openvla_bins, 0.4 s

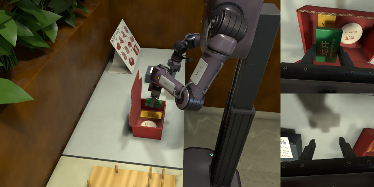R 196 -107 1608, -21 81 56, 4 57 -82, 59. L 71 47 1434, -20 76 62, -17 60 -78, 53. Base. Camera 1027, -2 -80 -60

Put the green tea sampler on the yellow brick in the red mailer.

128 128 128 128 128 128 138 120 171 169 125 140 112 99 128 128 128
